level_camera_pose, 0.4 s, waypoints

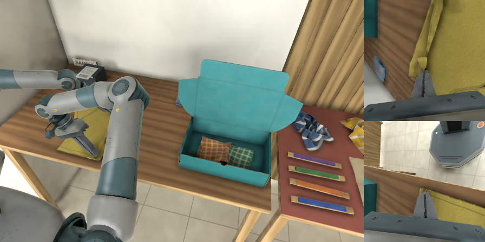R -336 816 622, 48 87 -13, -85 49 21, 3. L -315 810 870, 53 83 17, -79 56 -26, 4. Base. Camera 840, 2 70 71, 100 -3 0
R416704405548587487415549521003 L421702467553583517421556474004 B500500500

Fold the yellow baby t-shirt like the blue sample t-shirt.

R416704406548587487416550521001 L421704467554582518423557472001
